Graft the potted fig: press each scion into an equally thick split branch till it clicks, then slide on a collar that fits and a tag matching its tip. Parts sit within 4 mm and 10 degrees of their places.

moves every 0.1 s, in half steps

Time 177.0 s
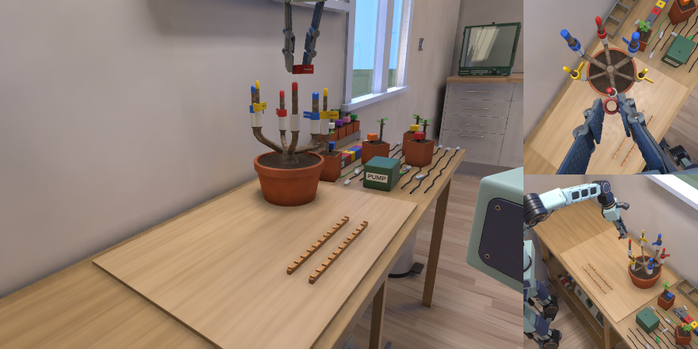C519 R521504431494592538599500517024e601419364

hold
hold
R500500500
R499504512
R497510530
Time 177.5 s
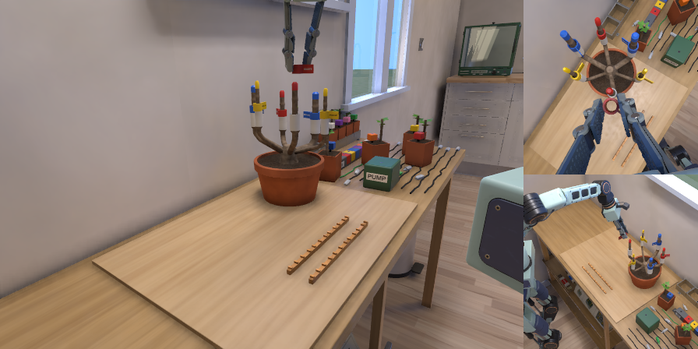C519 R521504432494592538599500516024e600419365

R494516538
R495518529
R496520515
R498522506
R500530500
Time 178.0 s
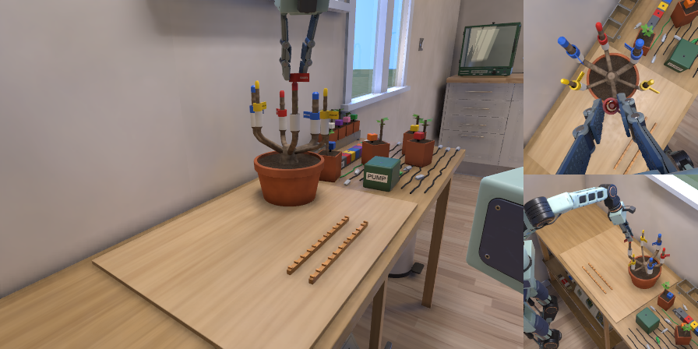C519 R520509439494592538599500516024e598423370

R500544500
R500554500
R500562500
R500554500e498518519
R500540500e501516516
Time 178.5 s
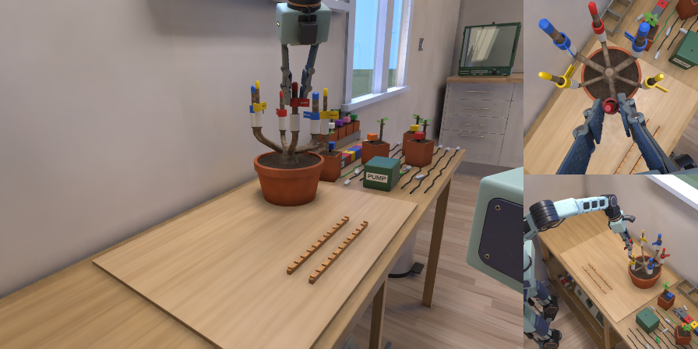C519 R520523439494592538599500516024e597427374

R501524498500500500514
R501512498
R500502500
hold
hold
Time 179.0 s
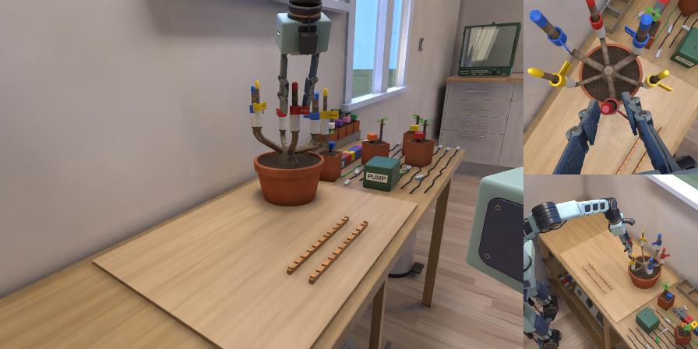C519 R520526439494592538599500516038e597428375

hold
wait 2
R501470488
R504440475500500500531
R508430460
R509436452
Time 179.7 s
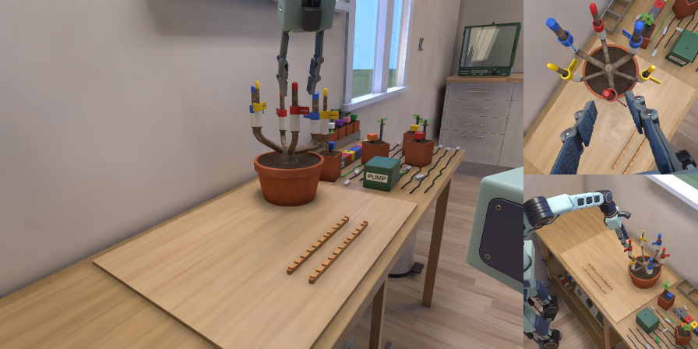C519 R521514433494592538599500516056e599423369

R508440443
R510442437e518462443
R511454443e518470451
R509468459e511478463
R501484478e505488481
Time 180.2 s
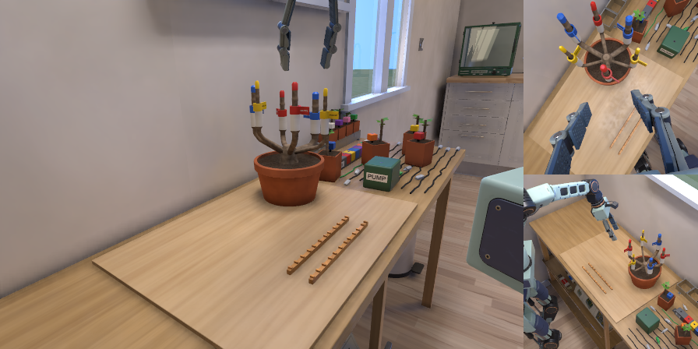C519 R524502419494592538599500516069e603413355

R500496493e501498496
R500500500e500502503
hold
hold
hold
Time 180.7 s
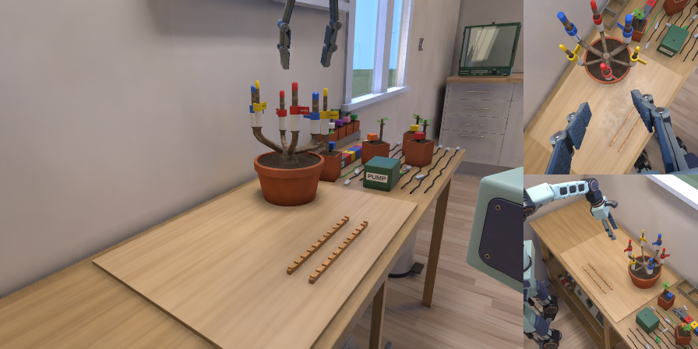C519 R524502418494592538599500516069e603413354

hold
hold
hold
hold
hold
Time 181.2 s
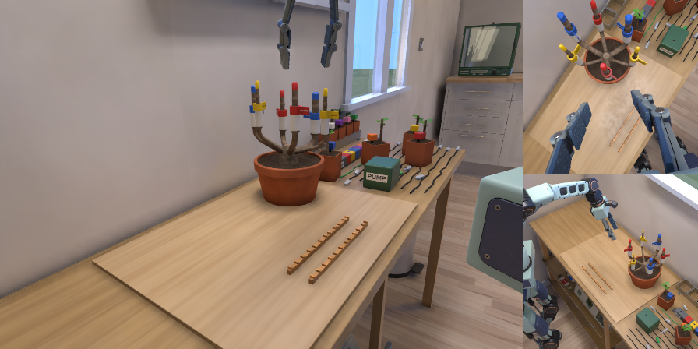C519 R524502419494592538599500516069e603413354

done
